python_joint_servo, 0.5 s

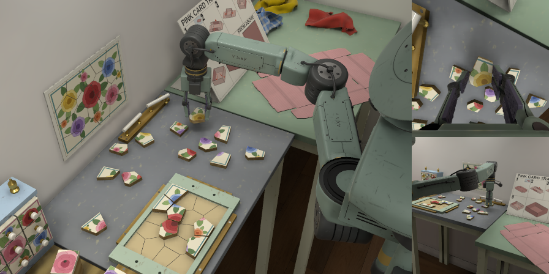R joints 70 103 -88 79 -77 95 77, 739 -285 63, 0 0 -100, -92 -40 0, 48. Torso joints 569. Base. Camera 176 680 976, 36 -65 -67, -88 -48 -1
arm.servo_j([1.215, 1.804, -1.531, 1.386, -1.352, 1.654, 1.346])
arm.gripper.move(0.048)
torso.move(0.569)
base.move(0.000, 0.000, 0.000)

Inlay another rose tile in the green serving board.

arm.servo_j([1.214, 1.778, -1.427, 1.747, -1.336, 1.674, 0.833])
arm.gripper.move(0.042)
